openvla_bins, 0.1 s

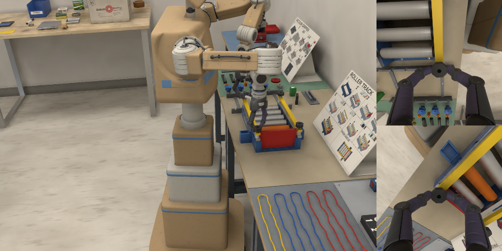R 293 6 1700, 6 86 50, 72 -39 58, 25, tips 0 -22 145, 0 20 146. L 274 -146 1963, 6 86 50, -100 9 -3, 25, tips 0 21 145, 0 -21 146. Base. Camera 995, -5 -86 -50

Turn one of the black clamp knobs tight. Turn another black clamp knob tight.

128 128 128 129 147 139 53 128 124 129 128 133 129 128 128 128 129 147 139 53 128 131 129 128 123 129 128 128 128
